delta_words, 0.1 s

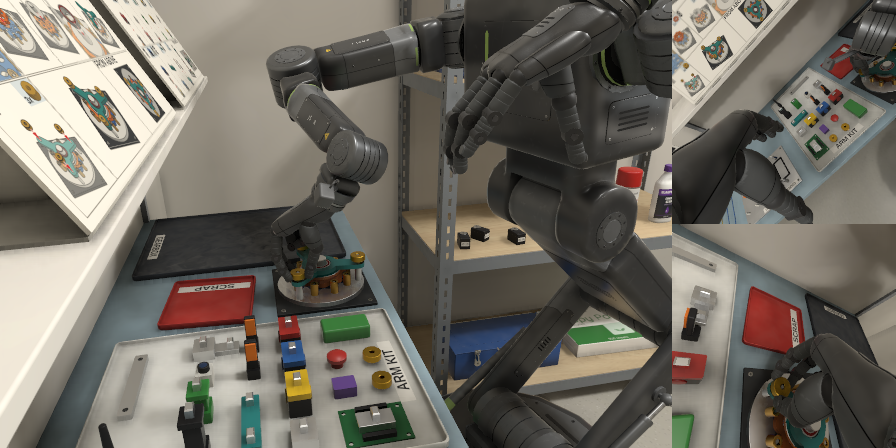R -80 391 754, 0 100 0, -95 0 30, 14, tips 10 31 123, 26 59 125, 2 60 124, -10 43 56, -22 42 51. L 172 133 489, 1 100 0, 100 -1 -3, 96, tips 15 12 123, 21 -106 124, 4 -106 125, -13 -107 122, -28 -104 102. Base. Camera 1185, -2 38 93, 100 4 0

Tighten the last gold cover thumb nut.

R up 1 cw 2 close 14t514541478i494478490m504482491r500500499l500500500 L right 0 B500500500
